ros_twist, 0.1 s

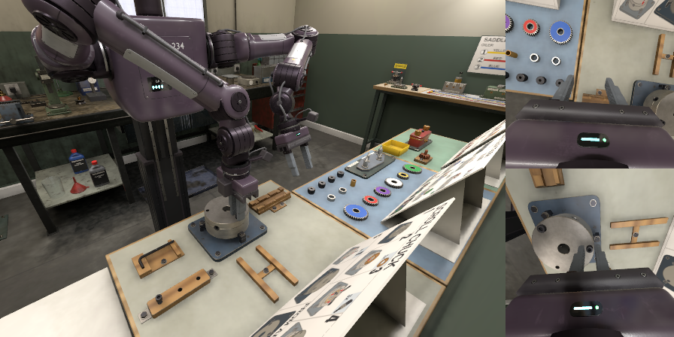R 456 2 960, 0 0 -100, 100 0 0, 19. L 452 255 1003, 47 3 -88, 7 -100 0, 60. Base. Camera 859 -283 1375, -67 55 -49, 63 77 1

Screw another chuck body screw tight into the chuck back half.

right_twist: {linear: {x: 0.002, y: 0.000, z: -0.008}, angular: {x: -0.01, y: 0.00, z: 0.40}}
right_gripper: {position: 0.000}
left_twist: {linear: {x: 0.000, y: 0.000, z: 0.000}, angular: {x: 0.00, y: 0.00, z: 0.00}}
left_gripper: {position: 0.060}
cmd_vel: {linear: {x: 0.000, y: 0.000}, angular: {z: 0.00}}
